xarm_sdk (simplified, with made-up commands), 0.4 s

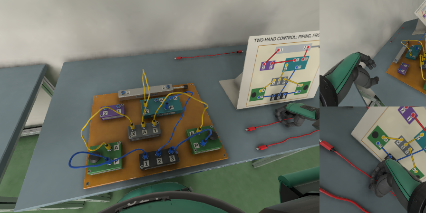R 305 -606 796, 1 -1 -100, 99 11 0, 0, tips 17 39 107, 19 52 108, 6 44 69, -10 40 61, -21 40 55. L 431 314 1133, 12 -28 -95, -82 52 -26, 31, tips 15 -24 124, 24 -70 126, 6 -70 125, -10 -40 66, -21 -39 59. Base. Head -11 49. Camera 116 -15 1316, 57 -13 -81, -20 -98 2
right.set_servo_cartesian([305.2, -605.9, 796.3, 179.7, 0.4, 96.1])
right.set_gripper_position(0)
right.move_thumb(17.3, 39.2, 107.0)
right.move_index(19.0, 52.3, 108.0)
right.move_middle(6.2, 43.5, 68.7)
right.move_ring(-9.7, 40.2, 60.8)
right.move_little(-20.9, 40.0, 55.0)
left.set_servo_cartesian([431.5, 313.6, 1133.0, -164.8, -9.7, -125.1])
left.set_gripper_position(274)
left.move_thumb(14.8, -24.0, 124.1)
left.move_index(23.7, -69.7, 125.6)
left.move_middle(6.4, -70.3, 125.3)
left.move_ring(-9.8, -39.9, 65.8)
left.move_little(-20.9, -39.4, 59.5)
base.move(0.0, 0.0, 0.0)
head.move(-11.4, 48.8)

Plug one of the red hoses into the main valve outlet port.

right.set_servo_cartesian([304.1, -605.9, 817.7, 179.9, 0.4, 96.1])
right.set_gripper_position(3)
right.move_thumb(18.4, 47.0, 103.2)
right.move_index(20.3, 45.3, 104.3)
right.move_middle(6.2, 43.6, 63.9)
right.move_ring(-9.7, 41.1, 57.0)
right.move_little(-21.2, 40.7, 52.4)
left.set_servo_cartesian([431.5, 312.8, 1133.4, -164.8, -9.7, -125.1])
left.move_thumb(15.0, -23.9, 124.1)
left.move_index(23.6, -69.7, 125.6)
left.move_ring(-9.9, -40.7, 65.2)
left.move_little(-21.1, -39.3, 59.2)
